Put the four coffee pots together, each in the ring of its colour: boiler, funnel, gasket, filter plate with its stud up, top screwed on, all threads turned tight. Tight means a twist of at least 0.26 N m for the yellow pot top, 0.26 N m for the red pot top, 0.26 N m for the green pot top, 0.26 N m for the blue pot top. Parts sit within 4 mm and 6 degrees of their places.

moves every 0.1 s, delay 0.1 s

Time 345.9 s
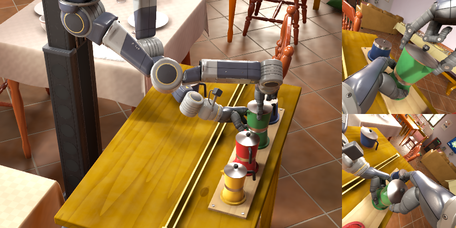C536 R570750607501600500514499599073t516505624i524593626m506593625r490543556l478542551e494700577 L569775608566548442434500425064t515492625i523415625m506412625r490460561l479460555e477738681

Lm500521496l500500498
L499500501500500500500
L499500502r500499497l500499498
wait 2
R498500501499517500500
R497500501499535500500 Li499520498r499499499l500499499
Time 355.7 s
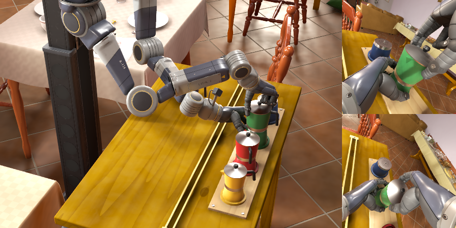C536 R569751607502600498580500561073t517505624i524593626m505593625r490543556l478542551e476718572 L569775609566548442434500425077t515499624i523406626m507407625r490460566l479461560e477738682

R501496500500452501500 Lt500499500i500504500m500505500
R500496501500454500500t501545490 Li500504500m500505500
R499496502500466500500 Li500504500m500505500
R499495502501488500500 Li500504500m500505500
R498496502500505500500 L499499501i500504500m499500500
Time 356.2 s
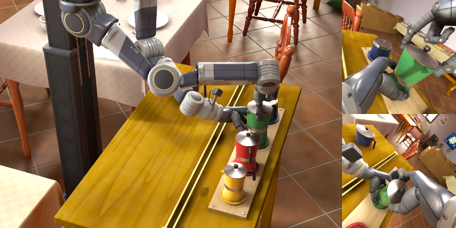C536 R570750606502600500518499598073t516505624i524593626m505593625r490543556l478542551e491703575 L570775609566548442434500425071t516498624i523412626m507413625r490460566l479461560e477738682

R498496501500513500500 Li500504500
R498497501500522500500e483514489 Li500504500m500499500
R499498500499537500500 Lt500486501i500505500m500507499r500500499l500500499
R498499501500548500500 Lt501470498i499512499m500514498r500500497l500500497
R498498502501550500500 Lt503457493i499518498m500521496l501500497
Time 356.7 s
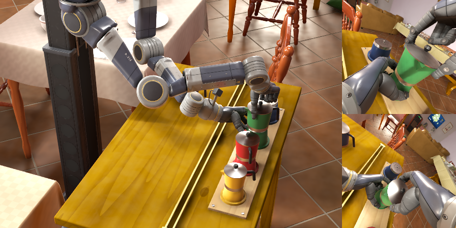C536 R570750606501600499559500581073t515506624i525593626m505593625r490543556l478542551e484710571 L570775608566548442434500425067t515497624i524416626m506414625r490460565l479461559e477738682

R498497502500550500500 Li498518498r500500497
R498498503500550500500 L500499501500500500500t504458492i498520497m499521495r500500497l501499498
R499498503500550500500 Ll501500498
R499498503500551501500 Lr500500497l500500498
R499498502500552501500 Lr500499497l500500498
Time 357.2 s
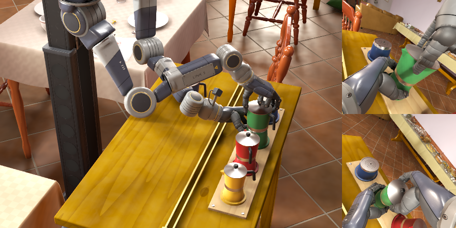C536 R570750607501600499600499501073t515506624i525593626m505593625r490543556l478542551e474722575 L569775608566548442434500425065t515495625i523417625m506414625r490460561l479460555e477738682

R499498502499552501500e525492526
R499498502499552501500 Lr500499497l500499498
R499498502500553501500
R499498502500552501500
R499497502500551502500 L499499501r500499499l500499498
